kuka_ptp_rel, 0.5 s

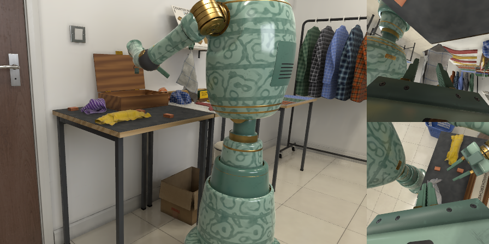R joints 68 24 -35 107 160 -146 -162, 392 -78 1151, -28 50 -82, 87 50 1, 2. L joints 61 9 -40 63 149 -142 -31, 461 27 1001, -56 -56 -61, 70 -71 0, 45. Torso joints 359. Base. Camera -597 1108 1094, 64 -74 -22, -75 -66 4

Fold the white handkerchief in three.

R: GRIP(2.8)
L: PTP_REL {A1 -2.43, A2 -1.11, A3 0.45, A4 2.72, A5 -3.17, A6 2.03, A7 0.14}
